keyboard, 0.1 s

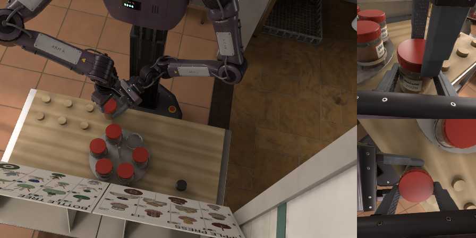R -113 1253 648, 0 100 0, -59 0 -81, 59. L -105 1298 647, -72 34 -61, -64 1 77, 57. Base. Camera 2227, 12 90 43, 99 -13 0

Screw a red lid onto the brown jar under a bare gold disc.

R> e9 x13 L> x13
